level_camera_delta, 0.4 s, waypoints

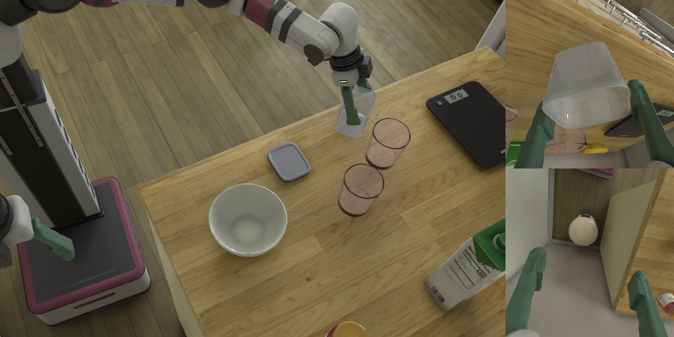R -271 602 228, 0 100 0, 92 0 38, 100. L 275 813 694, 40 91 -15, 36 0 93, 88. Camera 888, 4 84 53, 100 -5 0

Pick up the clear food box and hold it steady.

R502504504508510495500 L497473499501502501492
